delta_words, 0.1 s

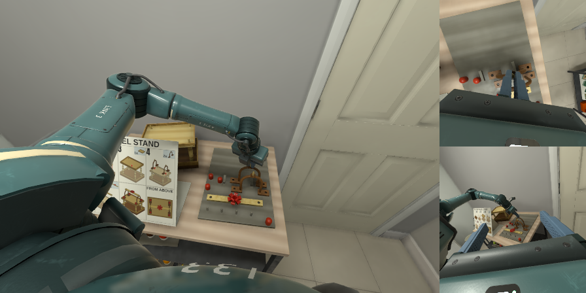R 370 213 43, -49 7 87, 87 12 48, 110. L 118 454 436, 21 93 30, 82 0 -57, 7. Base. Head 34 40. Camera 1413, 0 65 76, 100 0 0

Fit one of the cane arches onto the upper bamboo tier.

R right 0 L left 3 up 29 away 1 close 6 B500500500 E499500
